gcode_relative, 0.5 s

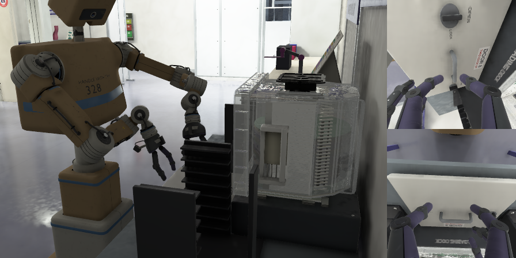R 363 -27 892, 43 0 -90, 0 100 0, 75, tips 0 -46 146, 0 46 147. L 453 39 917, 23 -43 -88, 97 0 25, 32, tips 0 25 146, 0 -24 147. Base. Camera 885 -1255 1455, -31 91 -29, 95 32 -2

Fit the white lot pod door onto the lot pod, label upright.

T1 G91 G1 X-0.9 Y0.0 Z-0.6 A0.0 B0.3 C-0.2 S75.9
T2 G91 G1 X5.7 Y-14.7 Z-4.6 A0.0 B0.0 C0.0 S31.6
